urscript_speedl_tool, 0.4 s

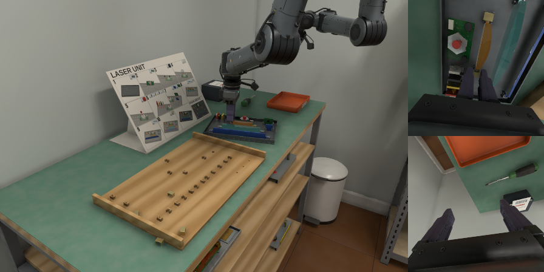R 386 296 1473, -36 88 31, -65 0 -76, 94. L 106 456 1109, 0 100 1, -27 0 -96, 15. Base. Camera 499, 0 44 90, 100 0 0

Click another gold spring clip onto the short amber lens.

speedl(in_tool([0.000, 0.000, 0.000, 0.00, 0.00, 0.00]), a=5) # right
rq_move(0) # right
speedl(in_tool([-0.002, 0.001, 0.016, 0.00, 0.00, 0.00]), a=5) # left
rq_move(255) # left
set_base([0.000, 0.000, 0.000])
